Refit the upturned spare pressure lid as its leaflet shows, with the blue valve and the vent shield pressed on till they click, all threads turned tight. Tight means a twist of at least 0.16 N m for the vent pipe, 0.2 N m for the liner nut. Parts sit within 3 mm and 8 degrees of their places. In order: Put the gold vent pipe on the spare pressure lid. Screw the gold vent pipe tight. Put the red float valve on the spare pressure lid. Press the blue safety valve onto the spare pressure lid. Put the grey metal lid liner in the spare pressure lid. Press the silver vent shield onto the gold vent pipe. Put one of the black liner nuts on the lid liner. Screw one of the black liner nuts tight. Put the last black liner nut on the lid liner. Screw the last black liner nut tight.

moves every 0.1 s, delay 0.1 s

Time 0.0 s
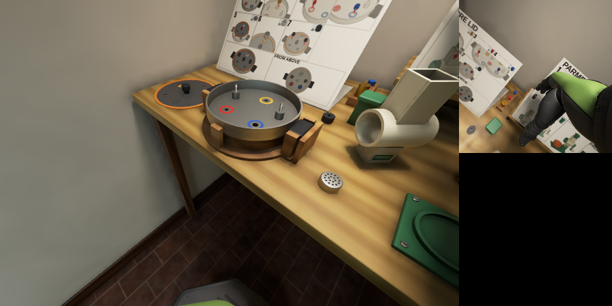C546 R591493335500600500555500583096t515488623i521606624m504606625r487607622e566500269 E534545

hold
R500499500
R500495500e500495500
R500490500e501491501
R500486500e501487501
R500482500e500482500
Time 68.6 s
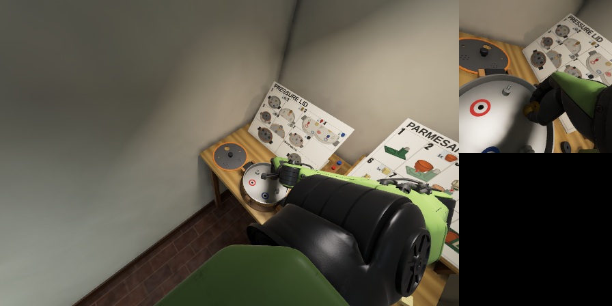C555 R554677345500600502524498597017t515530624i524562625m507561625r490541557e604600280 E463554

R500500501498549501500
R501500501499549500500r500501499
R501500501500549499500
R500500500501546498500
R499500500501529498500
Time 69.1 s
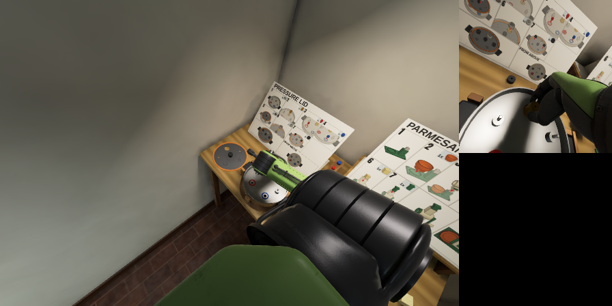C555 R554677345499600500591500542017t515529624i524562625m506561625r490543556e583621281 E463554

R500500501500511499500
hold
hold
hold
hold
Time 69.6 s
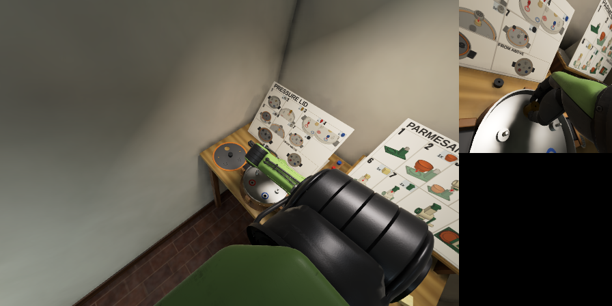C555 R554677345501600500599499517017t515530624i524562625m506561625r490543556e576624284 E463554

hold
R501501502
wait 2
Rt502511497i499496499m500494498
R501500501500497500500t501504499i500499499m500498499
R501500502500482501500t500499500i500501500m500501500
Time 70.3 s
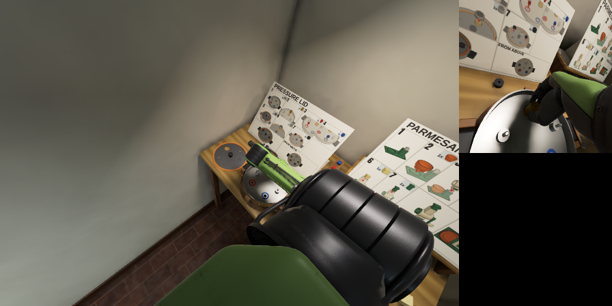C555 R554677345502600500598498518017t514529624i523562625m506561625r490543556e576624284 E463554

R501501502499466502500t500498500i500502500m500502500
R501501501499458501500t500498500i500504500m500503500
R500500499500457500500t500497500i500505500m500504500
R499500499501456500500t499497500i500505501m500506500r500498504
R499500499502456499500r500497506
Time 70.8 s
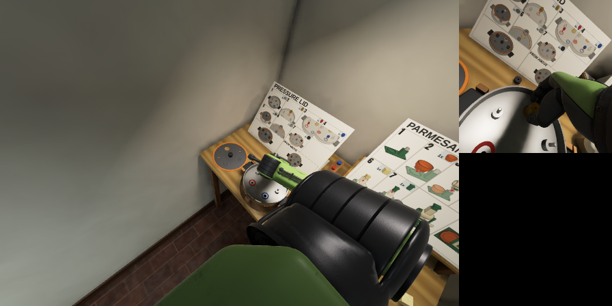C555 R554677346500600500569500573027t515524624i523566625m506566625r490543556e590616279 E463554

R499500499502456499500t500501500r500498508
R499500499502456500500t500501500
R500501499501456501500r500500504
R500501499499456501500m501500500
R499500500498457500500
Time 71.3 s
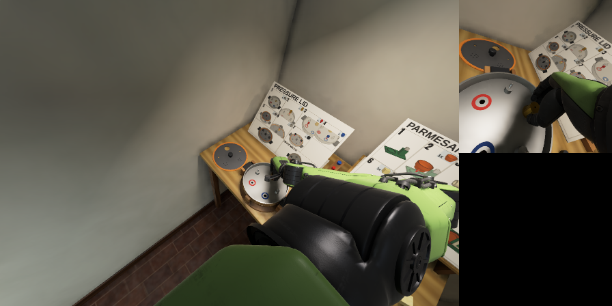C555 R554677346500600502495498600030t515524624i523569626m506569625r490540565e607593283 E463554

R499500500499460500500
R500500500499474500500
hold
hold
R500499500500500500500
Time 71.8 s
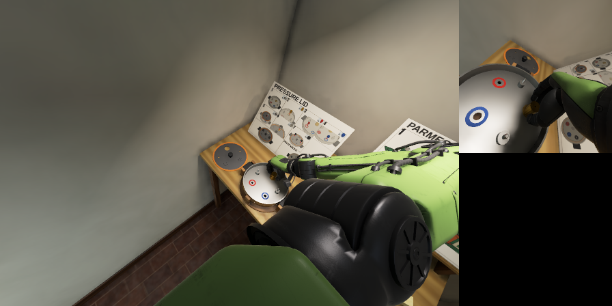C555 R554677345500600501451499587030t515524624i523569626m507569625r490540566e610578294 E463554

hold
Rt500505500i500495500m500496500
Ri500494500m500495500
Rt500505500i500494500m500495500
Rt500500499i500494500m500495500
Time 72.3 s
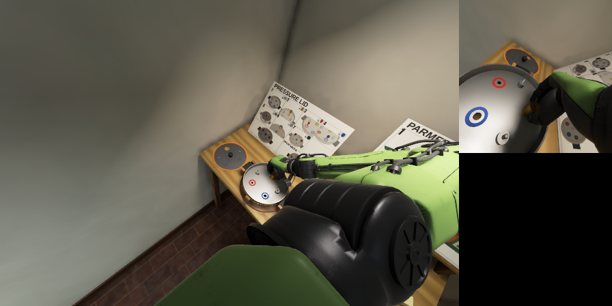C555 R554677345500600501451499587023t515527625i523564626m507565625r490540566e610577294 E463554

Rt500499500i500493500m500495500
Ri500499499m500495500
Rm500494500
Rt501512497i499491497m499496498r500501499
Rt502521494i498486497m499493496r500500497
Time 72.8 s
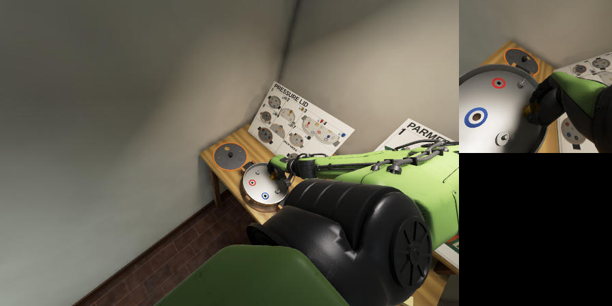C555 R554677346500600501451499587020t515525625i524562625m507559626r490540566e610577294 E463554

Rt503525491i497485495m499490494
R500500499500503500500t502521494i497486496m500492496r500500497
R500500499500518500500i498486495r500500497
R500500499501534500500t503522493r500500497
R500500499501542500500t505525491i497485494m499491495r500500497
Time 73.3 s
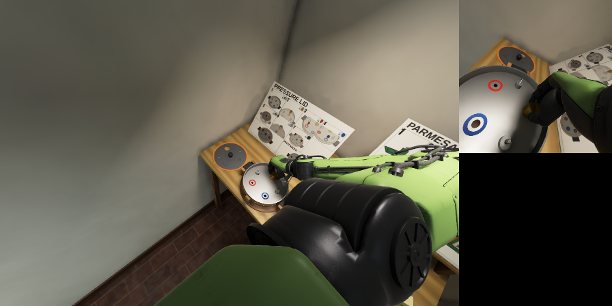C555 R554677346500600501466499594016t513528624i525559626m506559625r490540561e610579292 E463554

R500500499501542500500t506528490i496484494m499489495r500501497
R499501499500532500500t507529489m499489494
R499500500500521500500t508525491i496485494m499490495r500501498
R500500500500515500500t511526490i496484493m499488494
R500500500499514500500t512528490m500487494r500501499
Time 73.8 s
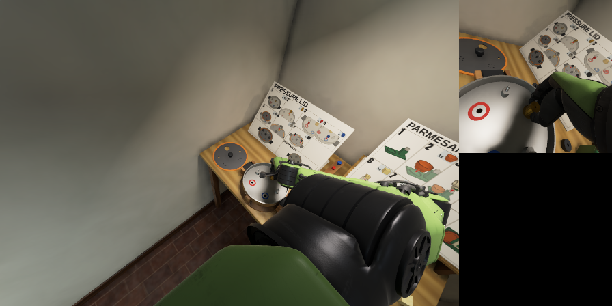C555 R554677345500600502523498597014t509529623i525558626m505559625r490541557e605599280 E463554

R500500500499514500500t513528489r500501499
R500500500499514500500t514528489r500502499
R499500500499514500500
R499500500499515500500
R500500500499515500500t516529489i495484493
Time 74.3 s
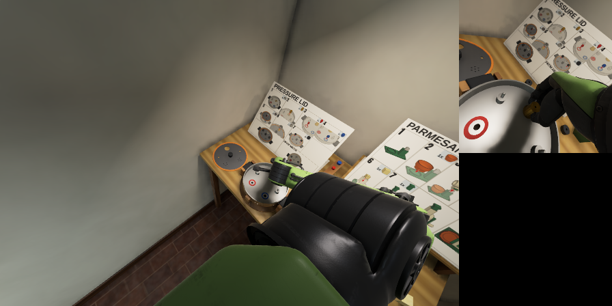C555 R554677345500600501546499589014t508530623i526557625m507560625r490544555e599607278 E463554

R500500500499514500500
R500500500499514500500
R500500500500515501500t518529489m498486493
R500500500500515501500
R499500500499514500500t520529488
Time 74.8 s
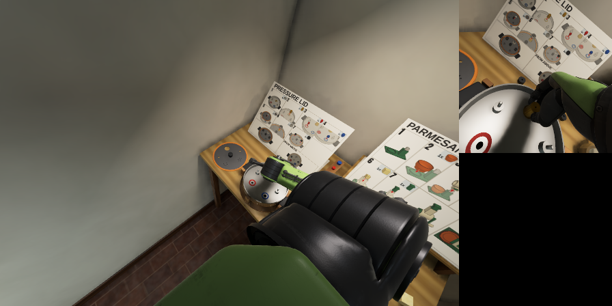C555 R554677345500600500567500574013t508530623i526557625m506560625r490544555e593613278 E463554

R499500500499514500500
R499500500500515500500
R499500500500515500500t521529488i494483493
R500500500500515500500
R500500500500515500500
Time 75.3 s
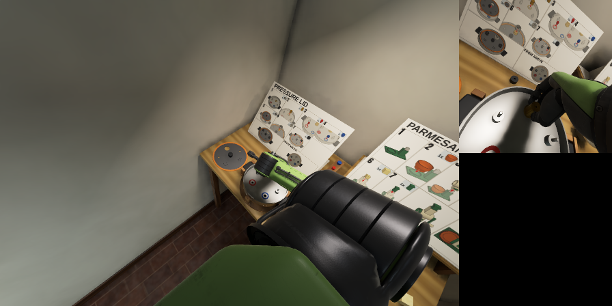C555 R554677345499600500583501555013t508530623i525557625m505561625r490544555e587618279 E463554

R500500499500515499500
R500500498499515499500t507524490i496486494m501483492
R498499497500514499500t490511496i498487495m501485494
R496499496501514500500
R496499496501513499500
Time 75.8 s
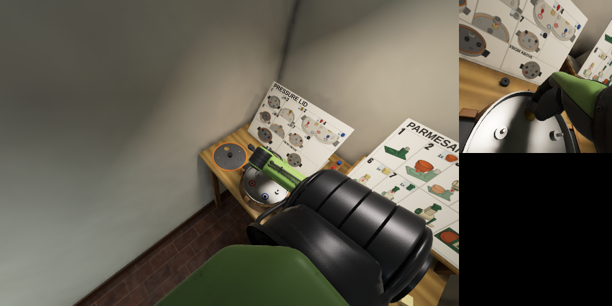C555 R554677346500600500595500532000t529547618i524553625m506558625r490544555e579622282 E463554

R496500497500508499500t490512495i496485494m499484493
Rm498483493
hold
Rt490514494m498482492
R496499497t493513495
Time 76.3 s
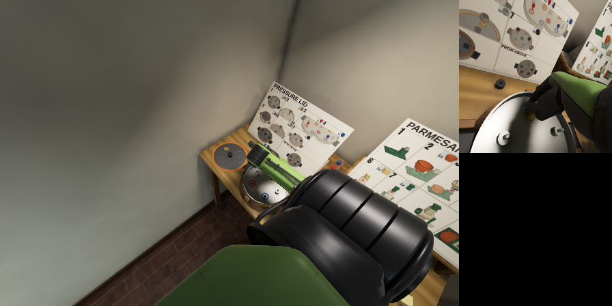C555 R554677346501600500598499522000t528546619i526553626m503558626r490544555e576623283 E463554

R497492498501499499500t492505498i496492496m502489494r500499502
R499486499502499499500t492489503i498508500m504503498r500499505
R499485500503498499500t490477505i499515500m502512499r500497507
R498489500503498500500t490477505i501515501m501514500r500499506
R500495500t492484502i499512500m501511501r500499505
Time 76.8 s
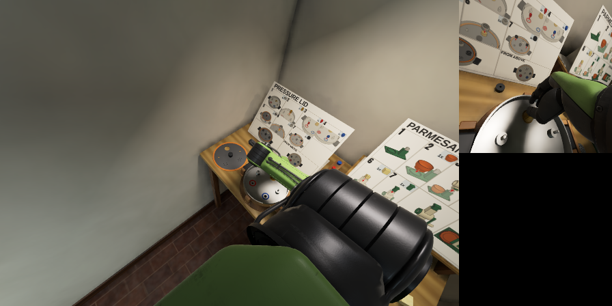C555 R555673346503600503597497524018t520531623i525563625m505565625r490541562e579622285 E463554

Rt496495500m501504500r500499504
Rr500499502
hold
R499500500
hold
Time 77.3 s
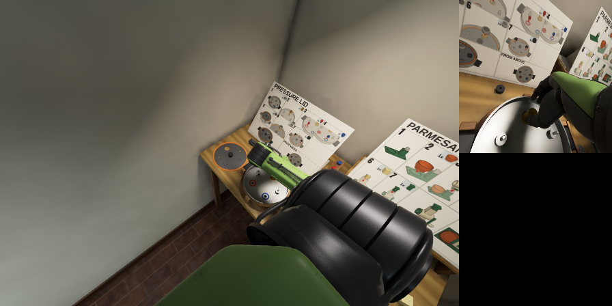C555 R555672346503600504597496524035t515522624i523572625m506572625r490540566e580621284 E463554

hold
hold
hold
R500499499
hold
R500499499
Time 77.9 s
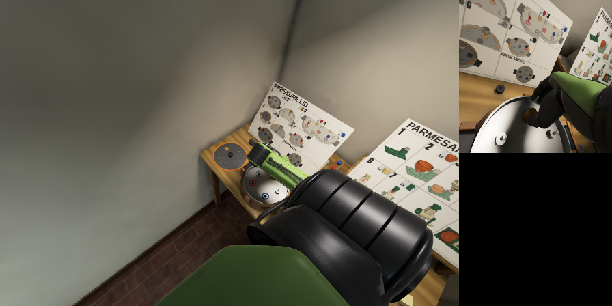C555 R555672346502600504597497524035t515522624i523572625m506572625r490540566e580621284 E463554

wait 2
R499501497
R498503494499500500500
R499510495497501501500
R500517498497502501500
R500513501498502501500
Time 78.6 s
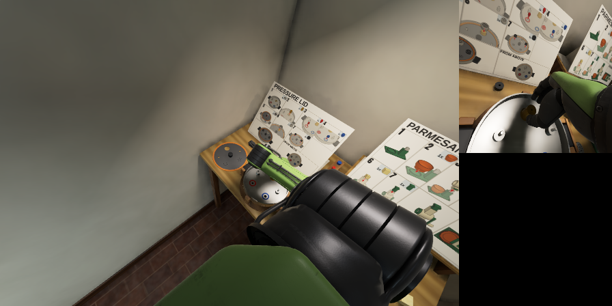C555 R555674344502600503597498524035t515522624i523572625m506572625r490540566e579622283 E463554

hold
hold
R500500499
hold
hold
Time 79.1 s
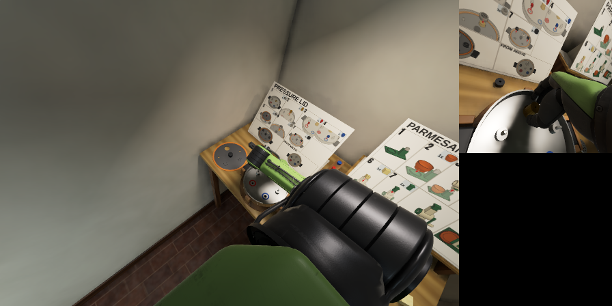C555 R555677345501600501598499522035t515522624i523572625m506572625r490540566e578623283 E463554

Rt500502500i500499500m500499500
Rt500507499i500497499m500497499r500500499
Rt500502500i500499500m500499500r499500500
R500500500500497500500t500506499i500497500m500497500r500500499
R501500500499484501500t500501500i500501500m500500501r500500501
R501500500499470501500t501506499i500497499m500497499r500500499
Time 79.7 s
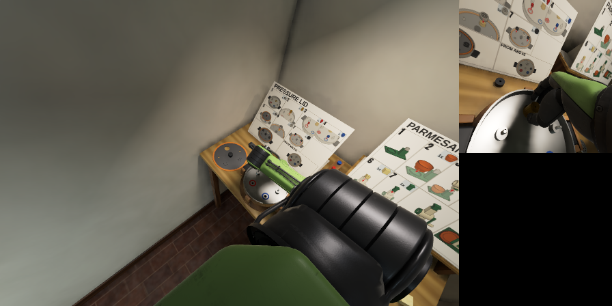C555 R555677345501600501597499524028t515526624i523570625m506570625r490540565e578623283 E463554

R501500500499463501500t500497501i500501500m500501500r500500501
R500500499500461500500t499496501i500500501
R500500499501460500500
R499500500501463500500t499499500
R498500500501477500500
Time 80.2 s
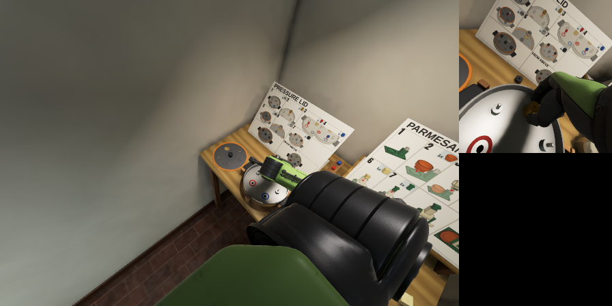C555 R555677345500600500565500576031t515523625i523569626m506570625r490540566e594612278 E463554

R499500499500491500500t500501500
hold
hold
Rt500505500i500495500m500496501
Rt500506500i500494500
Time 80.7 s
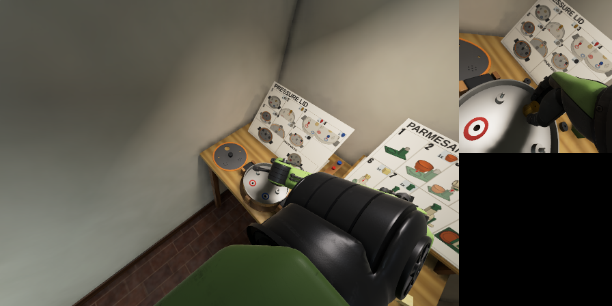C555 R555677344501600501547499588030t515524625i523569626m506570625r490540566e599607278 E463554

Rt500506500i500494500m500495500
Rt500501500i500494500m500494500
Ri500498499m500494499
Ri500499499m500494499
Rt500504499i500496499m500499499
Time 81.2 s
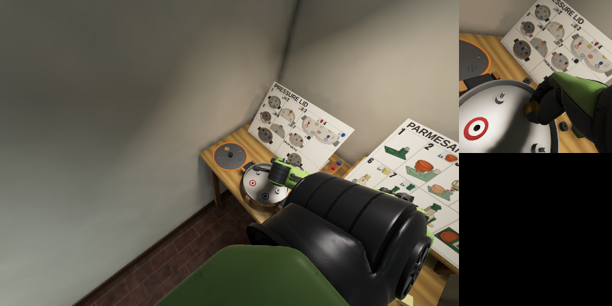C555 R555677344501600501547499588020t515528625i524563626m506562626r490540566e599607278 E463554

R499499500t501515496i499491498m500495498r500500498
Rt502524492i498487496m500491496r500500497
Rm500490496r500500497
R500499500500501500500i498487496r500500497
R499499500500506500500m499491496r500500497
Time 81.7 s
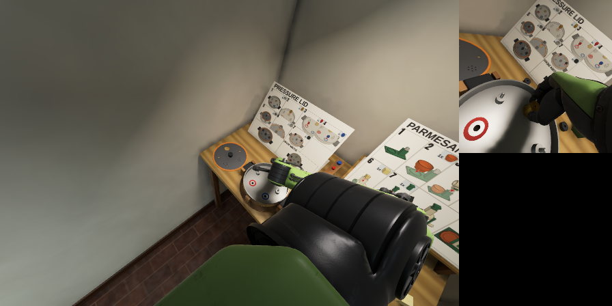C555 R555677344501600500547499588016t515529624i524561626m507560625r490540564e599607278 E463554

R499500501500512501500t503523492r500500497
R499500501500514501500r500500497
R499500500500515500500t505525492m500490496r500501497
R500500500499515500500t507527490i497487495m500488494r500501497
R500499500499515500500t508530488i496486494m499487493
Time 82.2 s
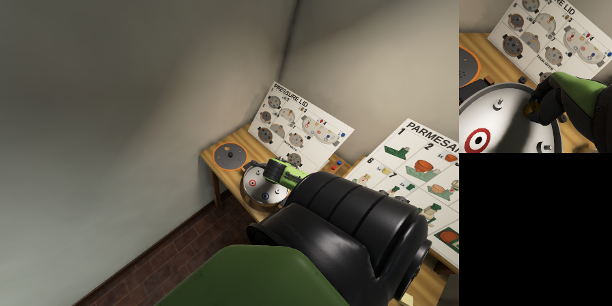C555 R554677345500600500563500577016t512530624i525560626m506561625r490541559e594612278 E463554

R500500500500515500500t509531487m499486493r500501499
R500500500500515500500t511531487r500501499
R500499499500515500500t513531488i497486495r500501499
R499499499500515500500
R499499500500514500500t515530488r500501500
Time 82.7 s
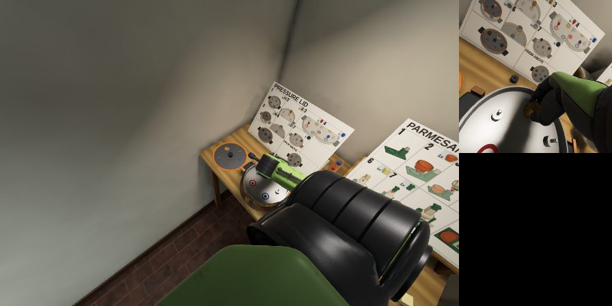C555 R555677345499600500582500558015t509531624i524560625m507561625r490542556e588618279 E463554

R499499500500515500500
R499499500500515499500t517530488i496485494m498485493
R498499500500515499500
R498499500500515499500t519530487
R498499500500514499500
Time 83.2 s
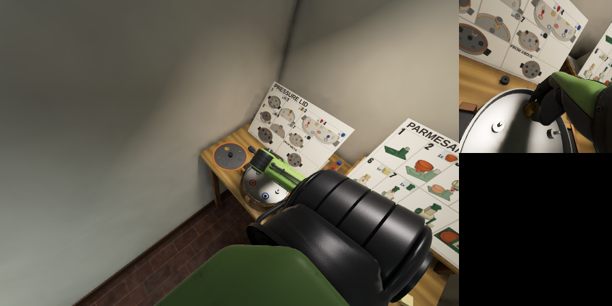C555 R555677344500600500594500535013t507532623i525559625m507560625r490543556e581621281 E463554

R498499500500509499500t521530487i495484493
R498499501500504500500i495481492m499493496
Ri495478491m500502501
R499499503t513527488i497480492m500501500
R499499504t510521492i498485495m500499500
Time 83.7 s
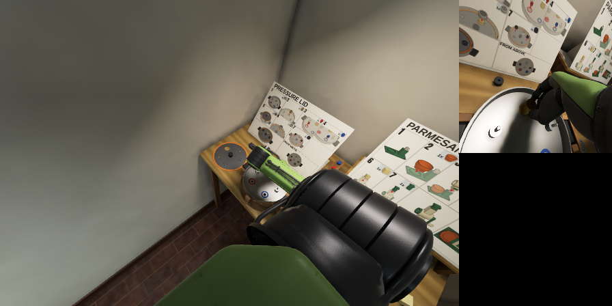C555 R555677344502600500598498522007t515533624i524562626m506549620r490543556e578623283 E463554

R498499507t503507498i499495499m500498499
R497499510t500499500i499501500m500500499
R497499510t501498500i499502500m500502500
R497499507501497501500t503498500i500503500m500504501
R498499506501484502500t504498500i500504500m500505501
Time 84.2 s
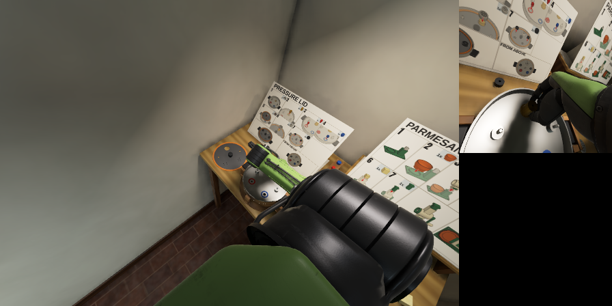C555 R554677345502600499598498522011t511530624i523563626m506549619r490543556e577624284 E463554

R499499507500470502500t503494500i500507499m501517504r500498504
R499499507500463501500t502494500i500504499m501523506r500497506
R498500506500461500500t501497500m501525506r500498507
R499501501500461499500m501511503r500499505
R499500498501464499500m500499501r500500503
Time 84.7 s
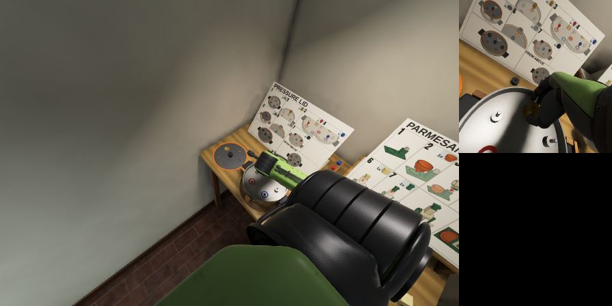C555 R554677347500600500576500565032t516523624i523570625m506571624r490540562e588617280 E463554

R499500497501477500500t499501500m500495500r500500502
R499500498501491500500
hold
hold
R500500500500500500500
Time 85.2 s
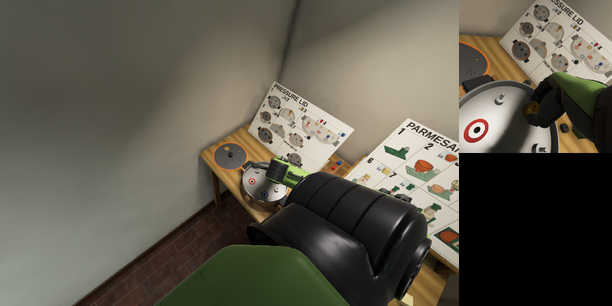C555 R554677346501600501549499587031t515524624i523570625m506570625r490540566e597609278 E463554

R500500499
Rt500503500i500496500m500495500
hold
Rt500503500i500495500m500495500
Rt500503500i500495500m500495500
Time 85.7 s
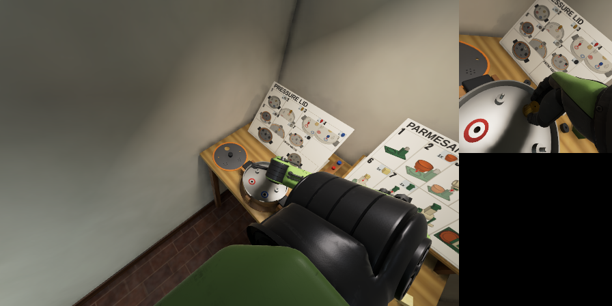C555 R554677346501600501549499587025t515527624i523567625m506566625r490540566e597609278 E463554

Rt500503500i500495500m500495500
Rt500498500i500495500m500495500
Rt501504499i500498499m500498499
Rt502516495i499493497m499493496r500500498
Rt503526491i498488495m499488494r500500497
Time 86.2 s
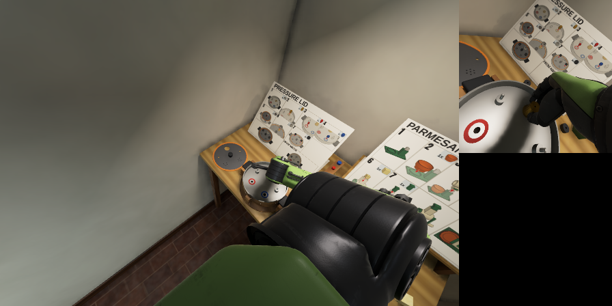C555 R554677346501600501549499587020t515527624i524562626m507561626r490540566e597609278 E463554

Rt503528490i498486495m499487494r500500497
R500500500500503500500r500500497
R500500500500509501500t503527490r500500497
R500500500500513501500r500500497
R500500500499514500500m500487494r500501497
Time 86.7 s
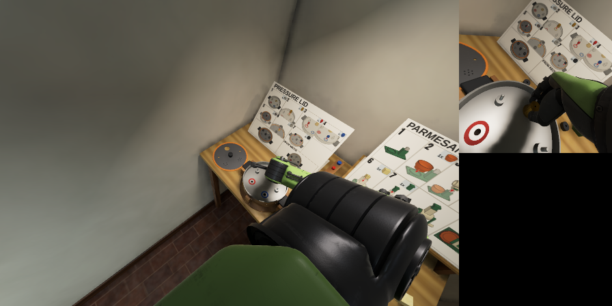C555 R554677346501600501552499586016t514530624i524561625m506560625r490540561e596610278 E463554

R500500500499515500500
R500500500500515500500
R501500500500515500500t508527490r500501498
R501500499500515500500
R500500499500515500500t511528490
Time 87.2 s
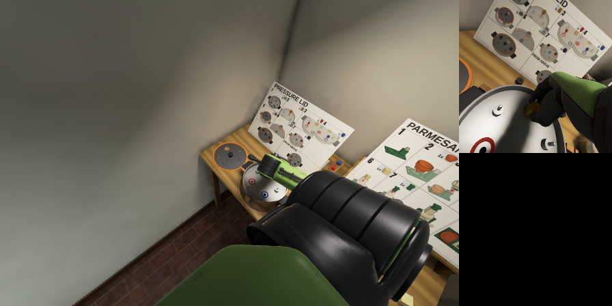C555 R554677346500600500574500567015t510530623i525559624m507561625r490541558e589616279 E463554

R500500499500515500500r500501499
R500500500500515500500
R500500500500515500500t513527489m499486493
R500500500500515499500
R500500500500515499500t516527489i496487495
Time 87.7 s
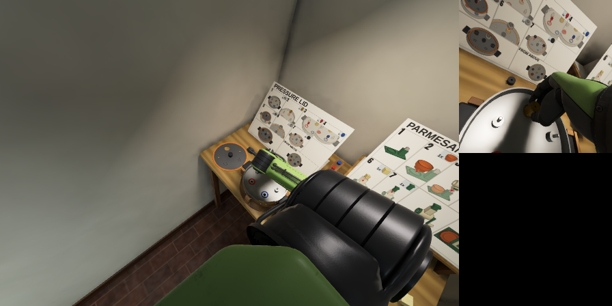C555 R554677346499600500589500545014t508531623i525559625m507561625r490543556e583620281 E463554

R500500500500515499500
R499500500500515499500t518527489
R499500500500512499500
Rt520527489m498488494
Ri496484494m498490496
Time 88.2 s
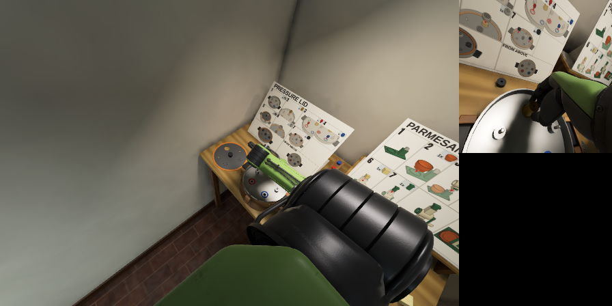C555 R554677346501600500598499522012t509532623i524561625m507558623r490543556e577623284 E463554

hold
Rt519527489m500493497
R499499504t510514496i499491497m500497498
Rt499500500i501500500m500501500
Rt499499500i500501500m500503500
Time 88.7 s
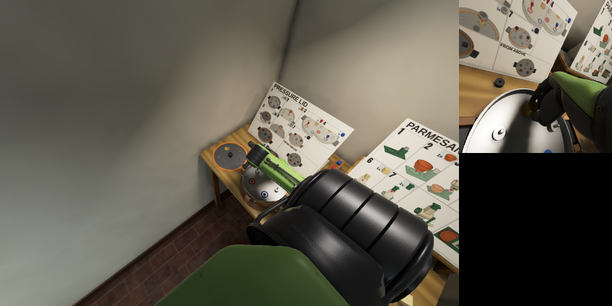C555 R554677346501600500598499521012t509531623i524562625m505555623r490543556e577624284 E463554

Rt500498500i500503500m500504500
R499499503500490501500t502497500i500503500m500504500
R500500502500472502500t504494500i500506500m500508501r500499502
R500500501500459502500t506494501m501509501r500499505
R500500500500454500500t505497501m501508501r500499505
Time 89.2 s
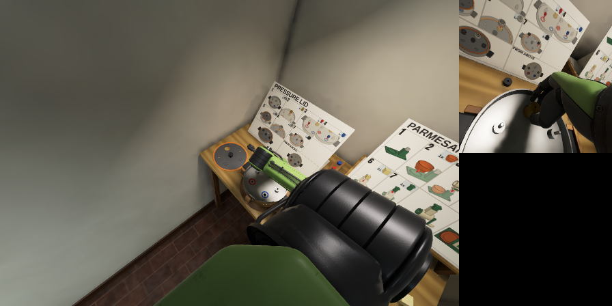C555 R554677346500600500589500545026t510525623i524567625m505565624r490542557e581621282 E463554

R499500499501454499500t503500501m501503501r500499506
R499500499502454499500r500499505
R498500499502463499500t501501500r500499504
R498500499501482500500
hold
